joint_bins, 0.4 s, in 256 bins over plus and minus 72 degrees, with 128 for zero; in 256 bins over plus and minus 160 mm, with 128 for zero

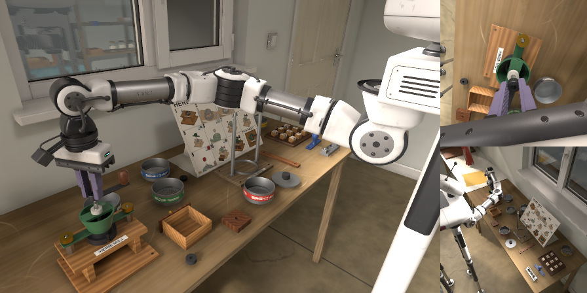R joints -12 99 -90 68 -82 94 -40, 677 455 203, 1 -1 -100, 87 50 0, 19. Torso joints 645. Base. Camera 108 648 590, 61 -66 -45, -73 -69 2

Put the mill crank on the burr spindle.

128 126 127 129 127 126 128 0 128 128 128 128
